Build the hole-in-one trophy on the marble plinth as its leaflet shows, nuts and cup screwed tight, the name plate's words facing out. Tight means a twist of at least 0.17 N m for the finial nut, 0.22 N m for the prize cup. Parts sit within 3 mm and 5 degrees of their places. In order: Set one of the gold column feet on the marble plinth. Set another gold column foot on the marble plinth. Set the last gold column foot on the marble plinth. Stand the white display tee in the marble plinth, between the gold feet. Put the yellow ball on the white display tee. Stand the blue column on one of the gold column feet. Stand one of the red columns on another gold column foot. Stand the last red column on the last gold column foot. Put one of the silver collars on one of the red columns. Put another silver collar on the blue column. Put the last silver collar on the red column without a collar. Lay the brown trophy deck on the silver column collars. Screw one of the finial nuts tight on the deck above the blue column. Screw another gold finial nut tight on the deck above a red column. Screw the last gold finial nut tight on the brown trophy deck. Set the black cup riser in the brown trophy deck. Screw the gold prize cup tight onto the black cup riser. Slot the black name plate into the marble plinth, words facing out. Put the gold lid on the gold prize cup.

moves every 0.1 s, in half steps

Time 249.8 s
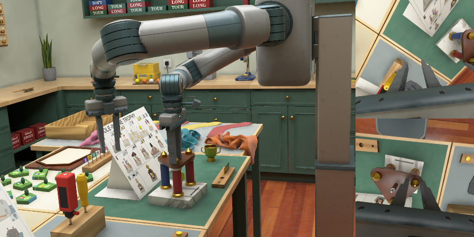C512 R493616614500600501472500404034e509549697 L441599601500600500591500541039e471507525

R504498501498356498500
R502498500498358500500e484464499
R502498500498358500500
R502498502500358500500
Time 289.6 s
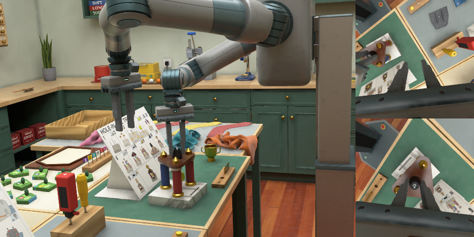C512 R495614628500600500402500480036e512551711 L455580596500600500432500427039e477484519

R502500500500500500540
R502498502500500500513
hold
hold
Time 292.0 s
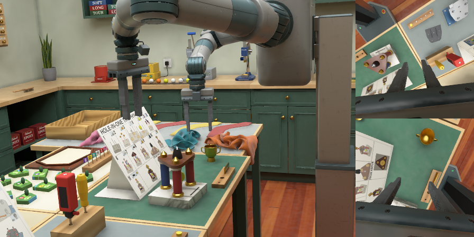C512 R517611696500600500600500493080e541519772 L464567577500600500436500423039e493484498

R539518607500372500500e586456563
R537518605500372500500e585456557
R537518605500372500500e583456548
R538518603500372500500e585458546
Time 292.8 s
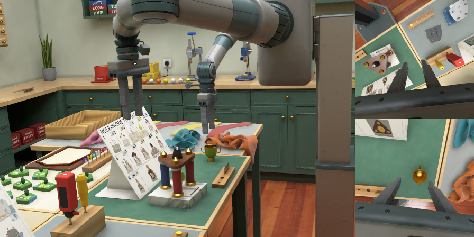C512 R528621727500600500531500595080e569510788 L465567577500600500436500423039e493484498

R514576535
R507550516502482500500
R503526505
hold
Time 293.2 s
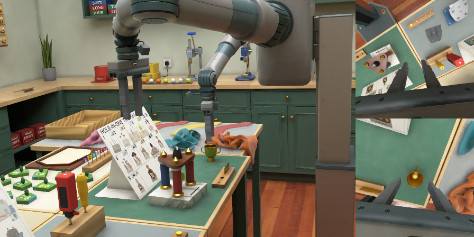C512 R529629731500600500519500598080e573517788 L465567577500600500436500423039e493484498

hold
R504500499500500500500
hold
R502498500
hold
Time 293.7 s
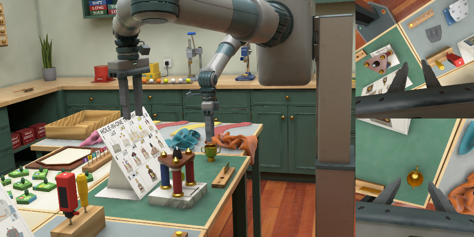C512 R529630731500600500519500598080e573518788 L465567577500600500436500423039e493484498

L500498498
hold
hold
L502498498
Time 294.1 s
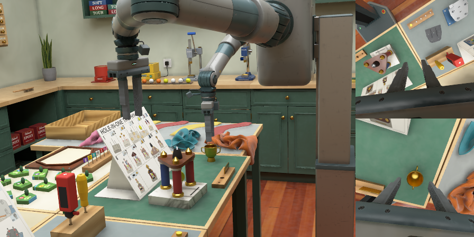C512 R529630731500600500519500598080e573518788 L465567577500600500436500423039e493484498

hold
hold
R502518500
R502536500
R502560500
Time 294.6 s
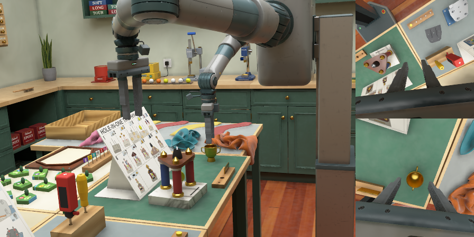C512 R529633731500600500519500598080e572519788 L465567577500600500436500423039e493484498

R502568502
R502562502
R502546502
R502526500
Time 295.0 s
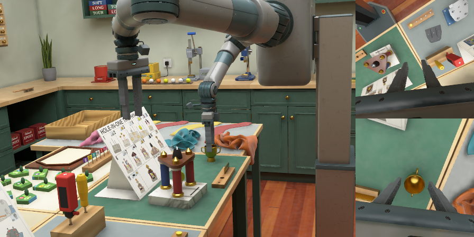C512 R529642731500600500519500598080e570525786 L464567577500600500436500423039e493484498

hold
hold
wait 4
R503500496
hold
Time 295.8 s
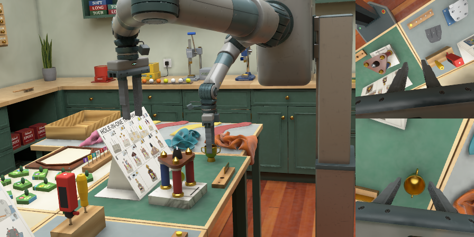C512 R529643731500600500519500598080e570526786 L465567577500600500436500423039e493484498

hold
hold
hold
R502498500500500500460
R502498500500500500460
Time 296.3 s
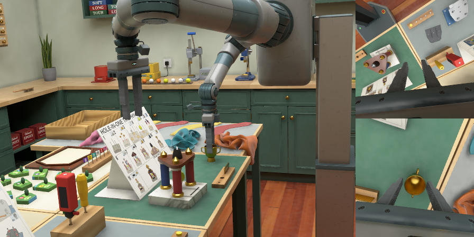C512 R529643731500600500519500598056e570526786 L465567577500600500436500423039e493484498

R502498500500500500460
R500498500500500500490
R502488498500500500490
R500468498500500500490
R499434494500498502500e504460509
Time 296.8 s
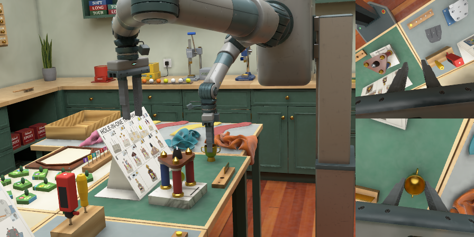C512 R529642731500600500519500598055e570525786 L464567577500600500436500423039e493484498

R495394483500494502500
R490368464500486500500
R483358438500476500500
R474370410500464498500
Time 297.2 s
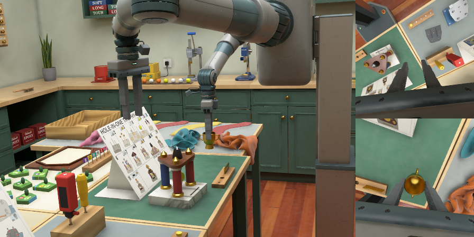C512 R528624726499600500514500599055e570516788 L465566577500600500436500423039e493484498

R464390386500454498500e386444456
R457410368500448498500
R454426355500444500500
R453436349500442500500
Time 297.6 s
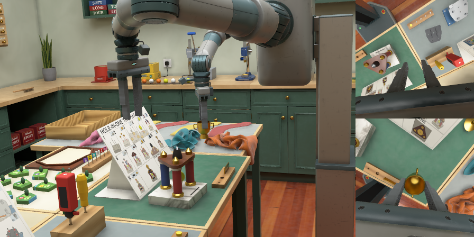C512 R521609707500600500487500599055e551508779 L464567577500600500436500423039e493484498

R453442347500440500500e350470389
R453444347498440500500e358464378
R453446347498440500500e370460370 Le497494504
R451444346498440502500
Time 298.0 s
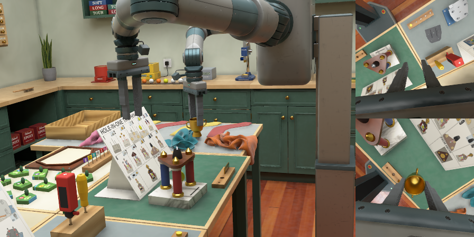C512 R513600683500600501456500590055e527503761 L464567577500600500436500423039e493483498

R453446347498440502500
R451444346500440502500
R451444346500440500500
R453444347500440500500
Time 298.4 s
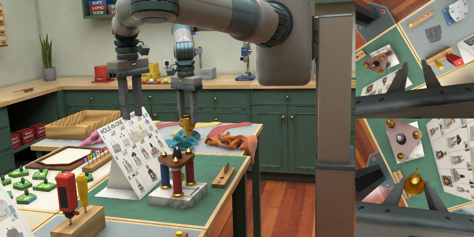C512 R505592659500600501429500571055e511497738 L464567577500600500436500423039e493483498

R453444347498440502500e441468357
R457462358498444502500
R461494373498450502500
R471524405498462502500
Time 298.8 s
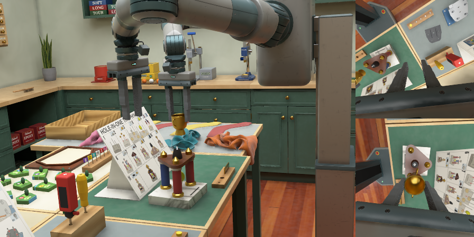C512 R497585635500600501411500545055e503493716 L464567576500600500436500423039e493483498

R482540442498476502500
R495538475
R501524494
hold
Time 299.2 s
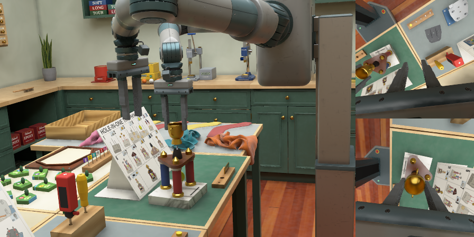C512 R495591628500600500406500535055e500498709 L464567577500600500436500423039e493483498

R504502503
hold
hold
hold
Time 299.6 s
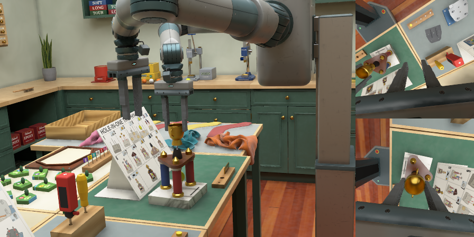C512 R495592628500600500406500535055e500499709 L464567577500600500436500423039e493483498

R502502502
R502506502
R502510502
R502510500
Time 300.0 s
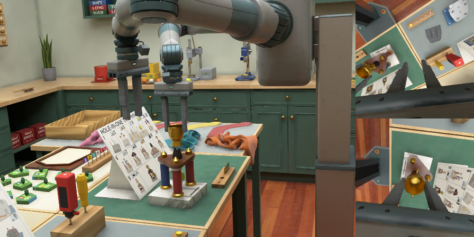C512 R495593628500600500407500536055e500500709 L464567577500600500436500423039e493483498

R502510500
R502508500
R502508500
R504508501
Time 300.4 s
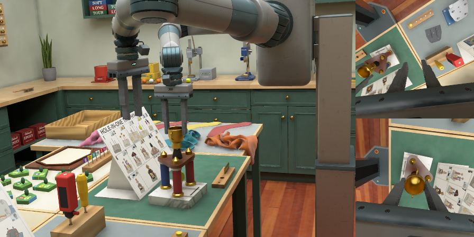C512 R495595628500600500407500536055e500501709 L464567577500600500436500423039e493483498

R504506501
hold
hold
hold
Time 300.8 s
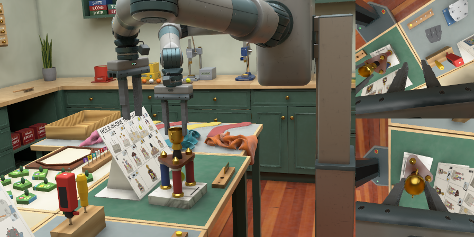C512 R495596628500600500407500536055e500501709 L464567577500600500436500423039e493483498

R502500500500546500500
R502500500500590500500
R502500500500630500500e500512500
R502500500500644500500
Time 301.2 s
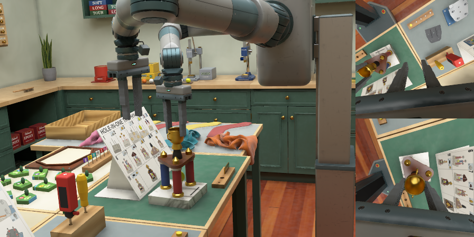C512 R495596628500600500432500573055e500502709 L464567577500600500436500423039e493483498

R502500500500648500500
R502500500500650500500
R502500500500650500500e500512500
R502500500500652500500
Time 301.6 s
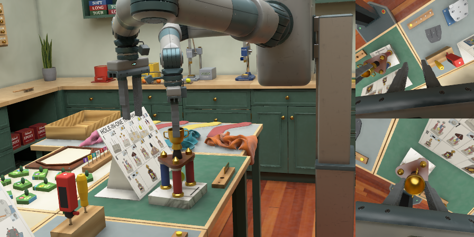C512 R495596628500600500506500600055e500504709 L464567577500600500436500423039e493483498

R502500500500652500500
R502500500500652500500
R502500500500650500500
R502500500500650500500
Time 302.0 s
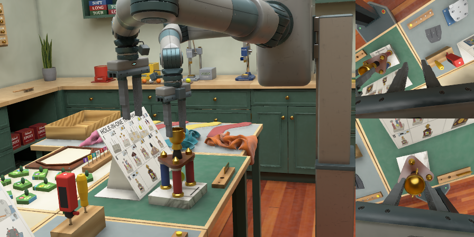C512 R495596628500600500577500564055e500506710 L464567577500600500436500423039e493483498

R502500500500650500500
R502500500500650500500
R502502500500650500500e502518502
R504502501500650500500
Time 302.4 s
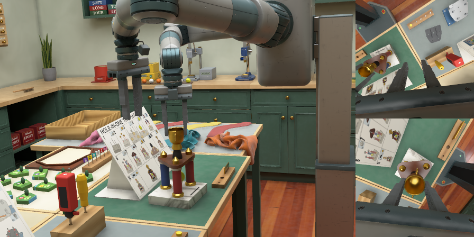C512 R495596628500600500599500487055e501509711 L464567577500600500436500423039e493483498

R504502501500650500500
R504502501500650500500
R504502501500650500500
R504502501500650502500
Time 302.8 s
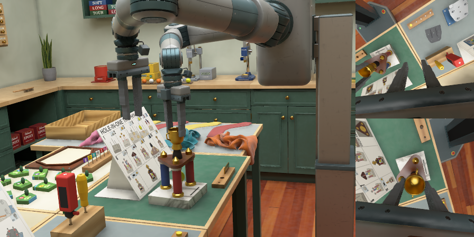C512 R495596628500600500558500419055e501512711 L464567577500600500436500423039e493483498

R504502501500650502500e502520500
R504502501500650500500
R504502501500650500500
R504502501500648500500
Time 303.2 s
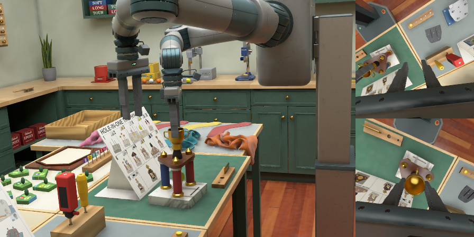C512 R495596628500600500481500402055e502515712 L464567577500600500436500423039e493483498

R504502501500648500500
R504502501500648500500
R504502501500650500500
R504502501500642500500
